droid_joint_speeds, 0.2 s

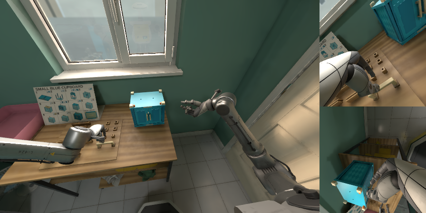R joints 16 40 -5 126 68 -77 165, 613 -213 256, 56 83 -4, -2 -3 -100, 7, tips 16 33 134, 17 68 136, 7 47 80, -11 43 71. L joints 71 74 -117 127 6 -55 113, 537 299 98, 3 3 -100, -100 -2 -3, 12, tips 15 -31 135, 17 -71 136, 7 -47 80, -11 -43 71. Torso joints 751. Base. Head -7 42. Camera 137 -9 696, 73 -9 -67, -12 -99 0

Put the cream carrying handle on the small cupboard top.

[0.00, 0.00, 0.00, 0.00, 0.00, 0.00, 0.00, 0.93, 0.000, 0.000, 0.000, 0.000, 0.000, 0.000, 0.000, 0.000, 0.000, 0.000, 0.000, 0.000, -0.16, 0.06, 0.04, -0.08, -0.19, 0.16, 0.10, 0.89, 0.000, 0.000, 0.000, 0.000, 0.000, 0.000, 0.000, 0.000, 0.000, 0.000, 0.000, 0.000, 0.000, 0.000, 0.000, 0.00, 0.00, 0.00]
